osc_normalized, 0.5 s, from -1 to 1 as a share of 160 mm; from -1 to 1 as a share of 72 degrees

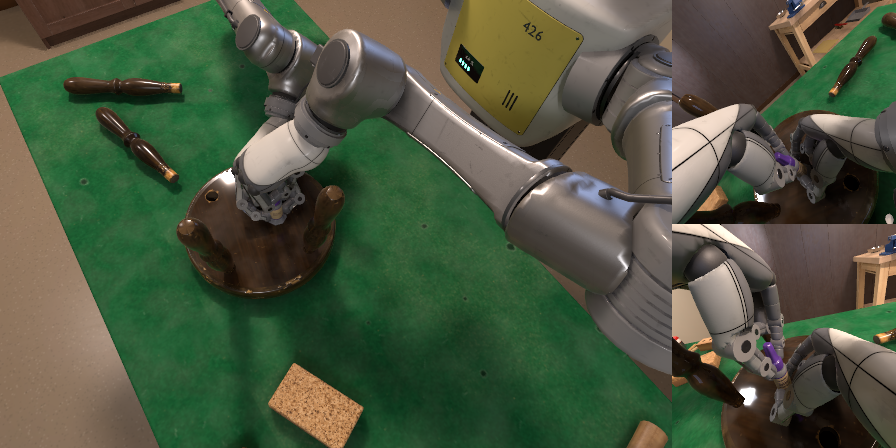R 571 16 41, 13 76 -64, 98 -17 0, 7, tips 17 35 122, 19 67 124, 7 48 68, -11 46 60. L 570 14 94, 0 0 -100, -98 17 0, 3, tips 17 -38 134, 17 -67 135, 7 -49 68, -11 -47 61. Camera 698 327 640, -29 -37 -88, -83 56 4

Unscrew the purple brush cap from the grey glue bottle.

[0.000, 0.000, 0.000, 0.000, 0.000, 0.000, 1.00, 0.000, 0.000, 0.000, 0.000, 0.000, 0.000, 0.000, 0.000, 0.000, 0.000, 0.000, 0.000, 0.000, 0.000, 0.000, 0.000, 0.000, 0.000, 1.00, 0.017, -0.090, -0.074, 0.022, 0.093, -0.085, 0.000, 0.000, 0.000, 0.000, 0.000, 0.000]
